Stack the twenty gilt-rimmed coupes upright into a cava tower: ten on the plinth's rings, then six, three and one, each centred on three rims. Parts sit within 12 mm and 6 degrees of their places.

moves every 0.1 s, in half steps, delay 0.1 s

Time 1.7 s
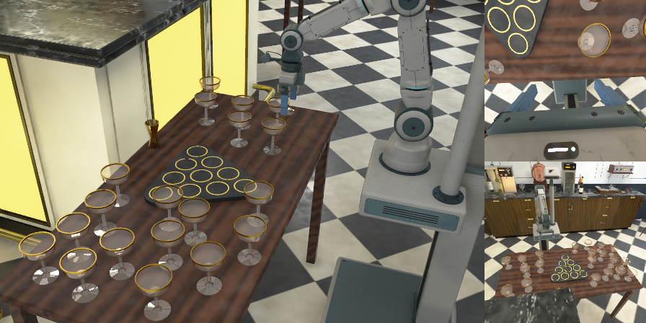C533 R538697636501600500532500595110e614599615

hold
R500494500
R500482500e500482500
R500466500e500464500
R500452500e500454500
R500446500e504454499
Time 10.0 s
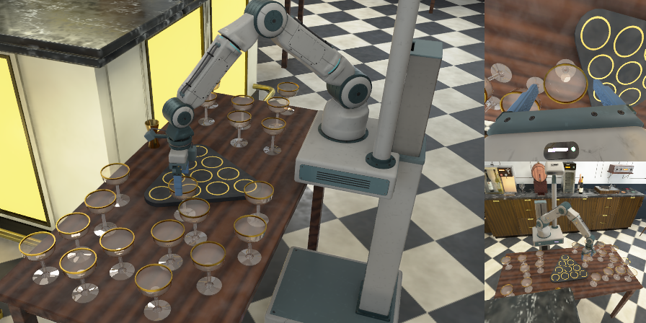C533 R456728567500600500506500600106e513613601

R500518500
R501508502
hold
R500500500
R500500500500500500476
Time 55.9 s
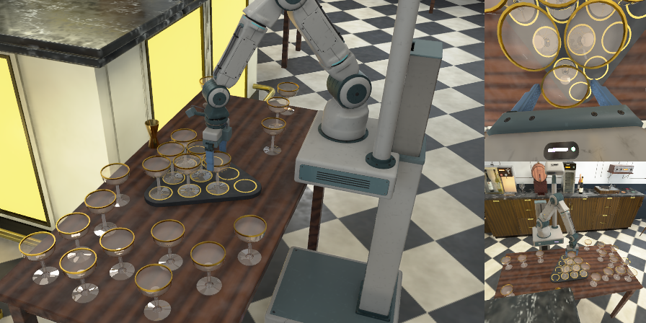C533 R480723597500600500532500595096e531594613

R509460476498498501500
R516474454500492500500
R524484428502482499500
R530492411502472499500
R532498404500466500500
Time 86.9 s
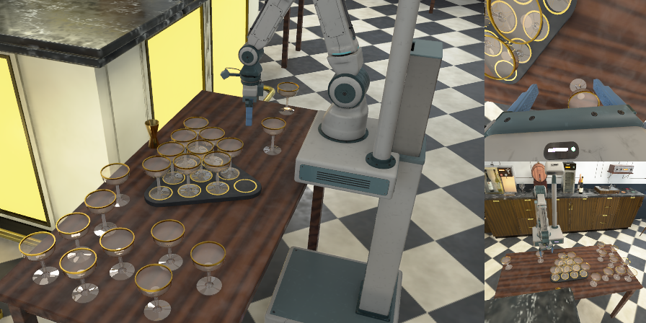C533 R507716656500600500506500600106e552583638

R546502602502520499500
R546502601502520499500
R546502601500522500500
R546504602500522500500
R546506602502520499500
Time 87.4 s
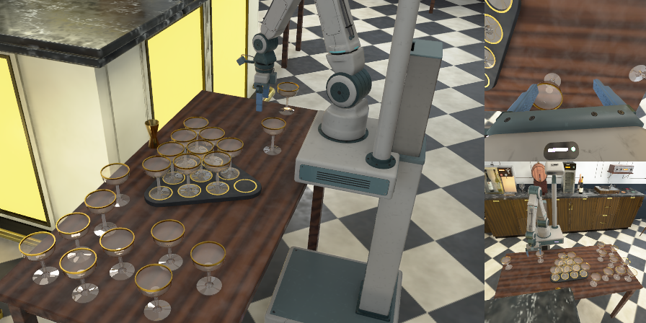C533 R520716683499600499525501597106e556584648

R546504601502520499500
R548506600500522500500
R548506600500522500500
R546508602502522499500
R544508601502520499500
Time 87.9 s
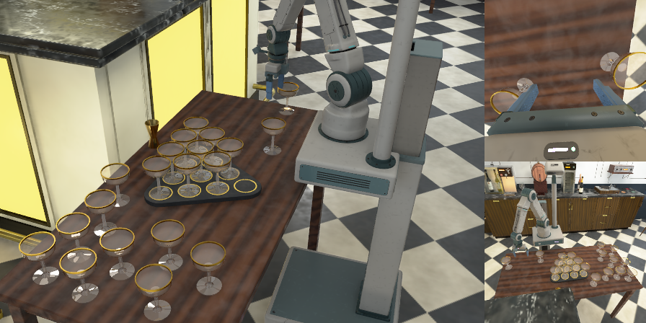C533 R533718712499600500545501589106e557589664

R546512601500520500500
R546514601500518500500
R542514591502512499500
R537512580502506499500
R527510558
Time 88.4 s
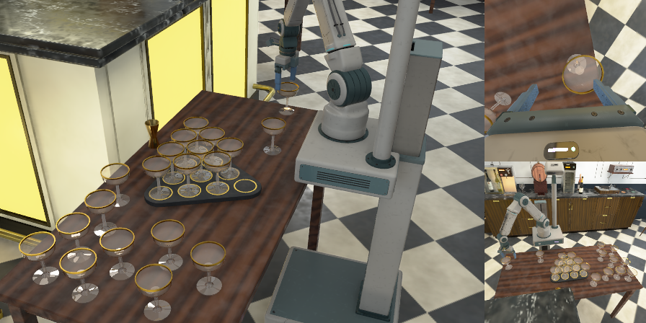C533 R545721737500600500557500582106e558597680

R518508538500502500500
R508504518
hold
R500500500
hold
hold
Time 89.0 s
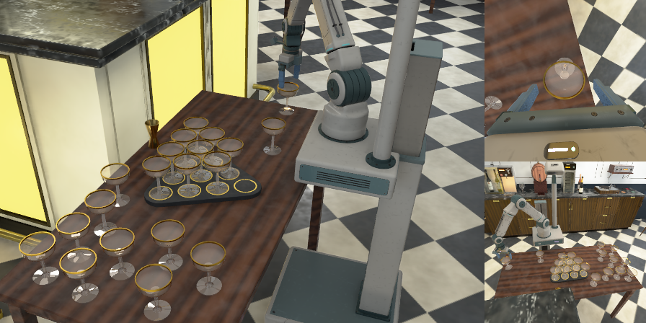C533 R547723742500600500557500582106e559600683

hold
hold
R499500498
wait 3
R496510501
R494522502
R494534500
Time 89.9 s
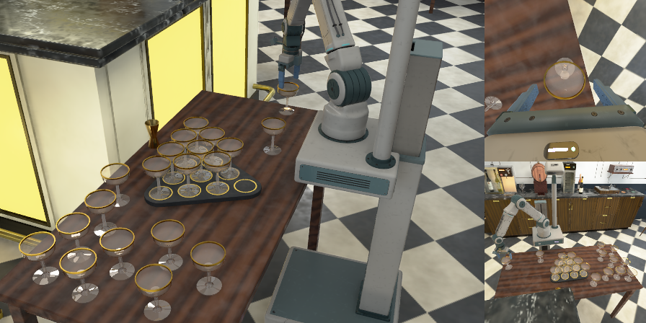C533 R547723742500600500557500582106e559600683

R497538499
R500532500
R500522500
R500510500
hold
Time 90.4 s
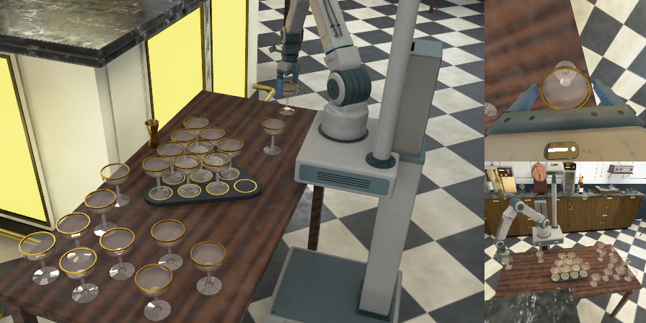C533 R546732742500600500557500582106e557604688

R500500500
R500500500500500500477
hold
R500500500
hold
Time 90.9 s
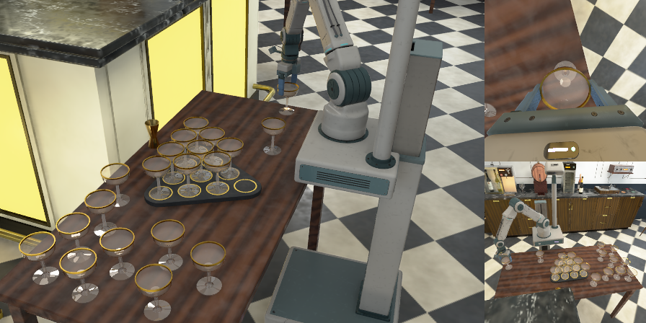C533 R546732742500600500557500582087e557604688

R500498500
R500490500
R499476498
R495456487
R492438471
R486432448500498500500
R479432427500496500500
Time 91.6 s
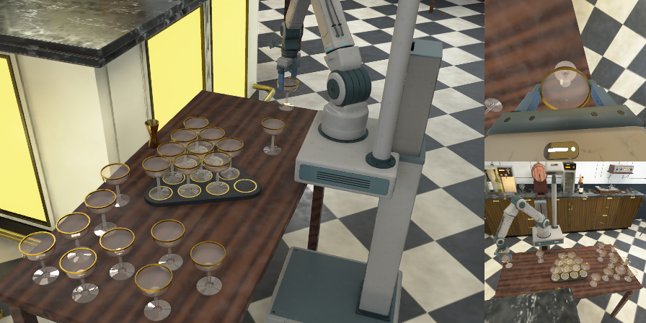C533 R545722738500600500557500582087e559596678

R474438414500494500500
R473446410500494500500
R473452406500492500500
R471456404498492501500
R470460402498492501500
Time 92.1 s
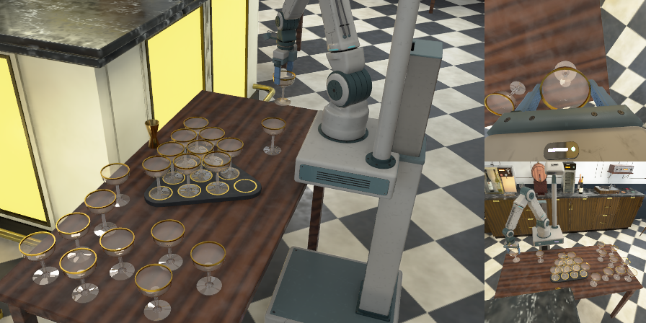C533 R538707715500600501552500585087e563584656

R472462402499492498500
R472466402499492498500
R471470400498492501500
R471474398498494501500
R471476398500494500500
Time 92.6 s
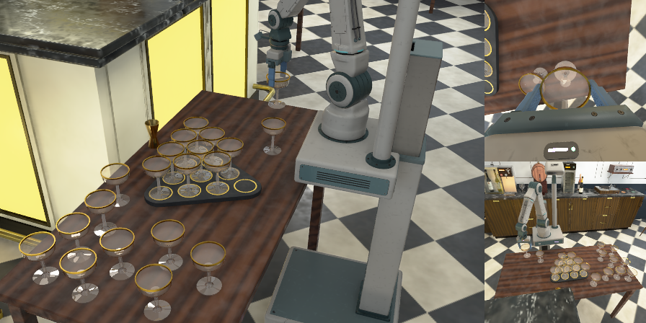C533 R531699691500600500547500588087e570579641

R473480397500492500500
R474486395498492501500
R476492394498492501500
R476496394498492501500
R476500394498492501500
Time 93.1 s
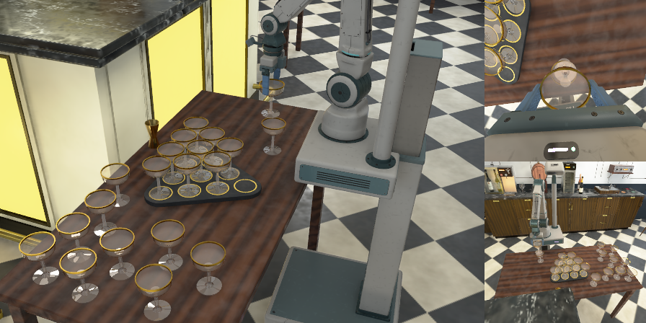C533 R524695664500600500541500591087e580577628

R478504393498492501500
R478512395500492500500
R478518395500494500500
R480526395498494501500
R481534398498492501500
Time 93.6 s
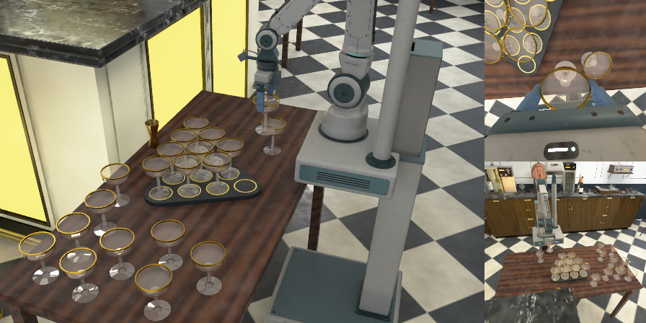C533 R518698633500600501534499594087e579577625

R483544402497492499500
R480552405497492499500
R476560413498494501500
R470566421498494501500
R467566435
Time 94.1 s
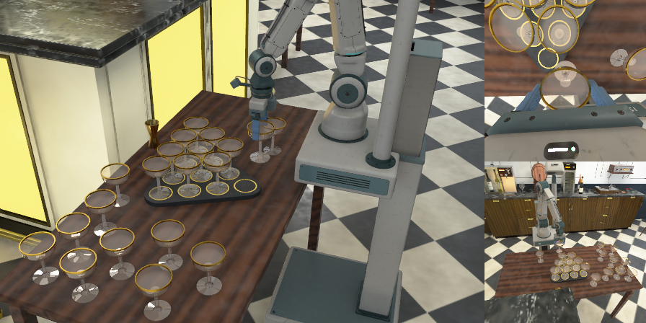C533 R513711609500600501528499596087e557581626

R464560451
R470542470
R480524484
R490510495
hold
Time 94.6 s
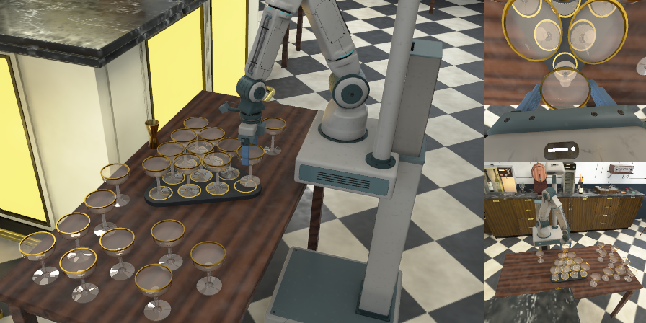C533 R505723599500600500527500596087e541587623

hold
hold
R500498500
R498500501
R494506502
R491514505
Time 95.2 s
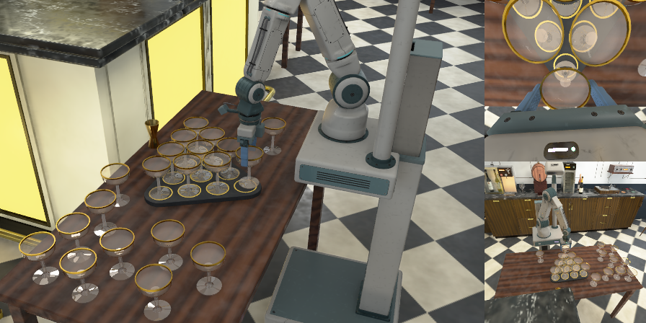C533 R505724599500600500527500596087e540588623

R489516506
R493514505
R496510501
R500508500
hold
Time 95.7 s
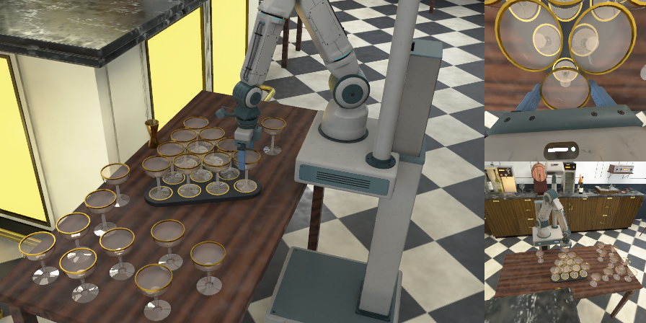C533 R503728600500600500527500596087e536590622

hold
hold
R500498500
hold
hold
hold
R500500500500500500510
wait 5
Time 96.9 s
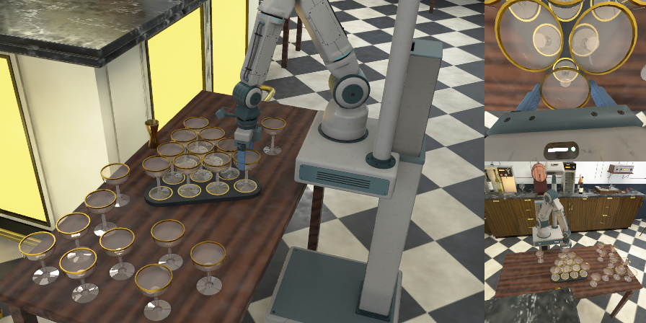C533 R503728600500600500527500596093e536590622

R500496500
R500490500
R501476502
R503456501
R500446500500496500509
